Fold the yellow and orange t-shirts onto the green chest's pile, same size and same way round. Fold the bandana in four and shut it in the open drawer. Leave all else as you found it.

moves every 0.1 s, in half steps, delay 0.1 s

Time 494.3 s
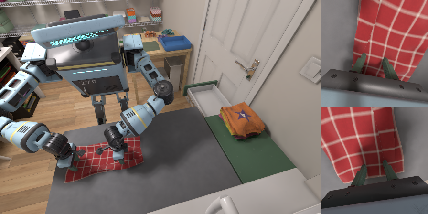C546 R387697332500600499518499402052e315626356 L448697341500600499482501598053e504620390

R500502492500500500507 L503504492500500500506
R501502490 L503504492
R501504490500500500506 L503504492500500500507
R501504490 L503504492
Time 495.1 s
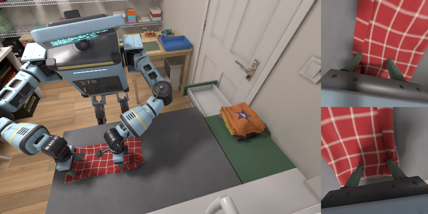C546 R388697329500600500517500402072e317626356 L448697338499600499483501598072e502621389

hold
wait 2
L501502499500500497500
R500504497499498501500 L501504499
R500502497497498500505 L500504500500498497505
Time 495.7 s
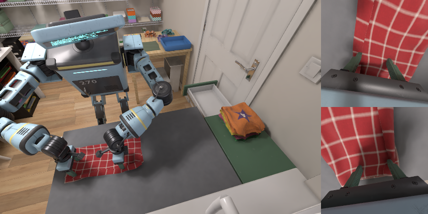C546 R388697329500600500517500402072e317626356 L449697338500600499483501599072e502621389

R499504499 L500504503
R497504500500502500505 L500504506500500500508
L500504508
R499504501500500500505 L500504508500500500505
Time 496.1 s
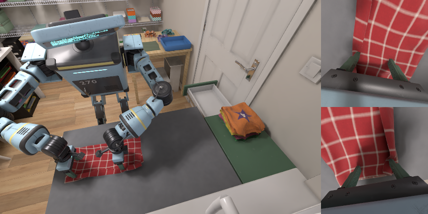C546 R388697329500600499518499402081e317626356 L448697338501600499482501598082e502621389

R499504504 L500504508
R499504504500500500505 L500504508501500499505
R499504504 L499504510
R499504504501500501505 L499504510500500500505
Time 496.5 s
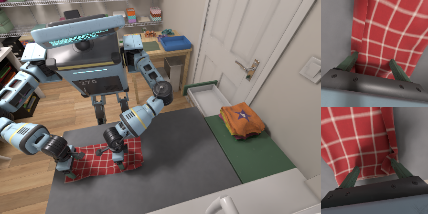C546 R388697329500600499518499402090e317626356 L448697340501600499482501598091e503621390

L499504510
R499502504500500500505 L500504508501500501505
L500504508
R499504501500500500505 L500504508501500499505
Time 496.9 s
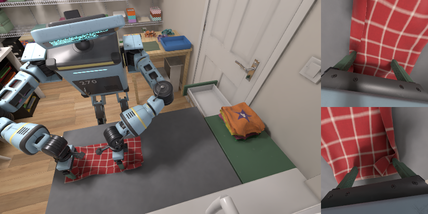C546 R388697330500600499518499402100e317626356 L448697341500600499482501598100e503621390

R499504501 L499504510
R500504503500500500505 L499504510500498500505
R499504504 L500504508
L501504507
